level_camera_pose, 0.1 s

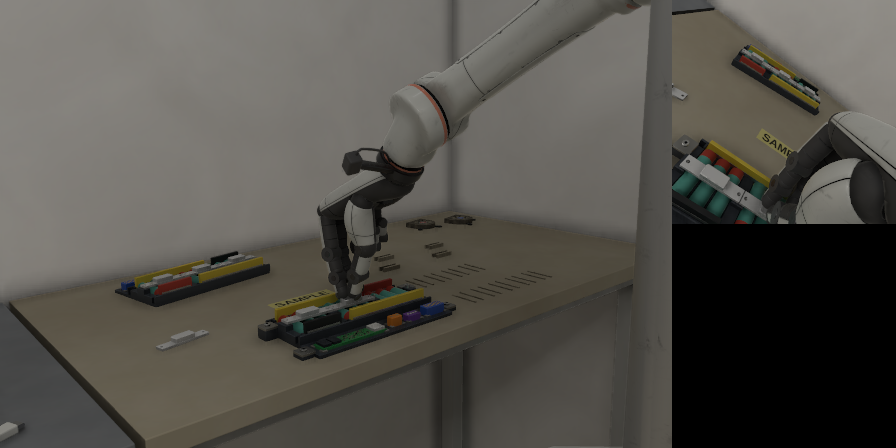R 12 297 953, -2 100 2, -61 -3 80, 0, tips 22 59 176, 34 70 178, 7 68 175, -14 57 89, -30 57 80. Base. Camera 1149, -1 21 98, 100 3 0
R503574488498600502439497580000t500500500i500500500m500500500r500500500l500500500 B500500500

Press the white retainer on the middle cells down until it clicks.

R504579487499600500439499579000t504532485i495485493m500491495r500501496l501501497
